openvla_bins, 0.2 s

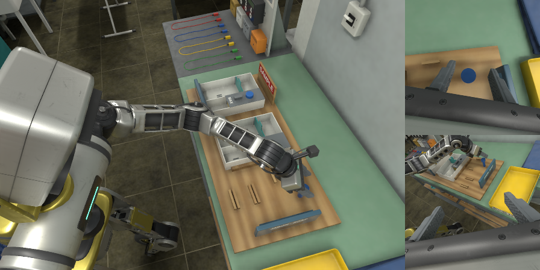R -29 318 440, 49 -29 82, 81 50 -31, 110. L 319 148 808, 69 48 54, -11 81 -57, 60. Base. Camera 1677, -7 -58 -81

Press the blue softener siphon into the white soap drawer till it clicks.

128 128 128 128 128 128 255 128 128 128 128 128 128 140 128 128 128
